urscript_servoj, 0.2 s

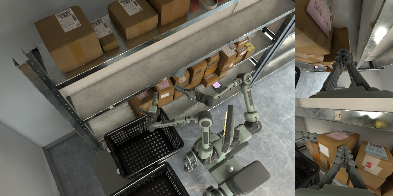R joints 125 16 -80 108 49 -71 87, 546 154 1260, 88 45 -14, 44 -89 -11, 0. L joints 156 -10 122 103 -73 -101 -15, 574 306 1257, 76 -64 -10, 10 -2 99, 0. Torso joints 288. Camera -77 695 2669, 41 -21 -89, -51 -86 -4
servoj([2.1795, 0.2821, -1.4030, 1.8871, 0.8527, -1.2397, 1.5217]) # right
rq_move(255) # right
servoj([2.7262, -0.1717, 2.1305, 1.8025, -1.2697, -1.7551, -0.2680]) # left
rq_move(255) # left
set_torso([0.288])

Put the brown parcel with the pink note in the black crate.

servoj([2.1783, 0.2629, -1.3935, 1.8909, 0.8449, -1.2428, 1.5414]) # right
servoj([2.7289, -0.1621, 2.1290, 1.7950, -1.2864, -1.7818, -0.2706]) # left
rq_move(254) # left
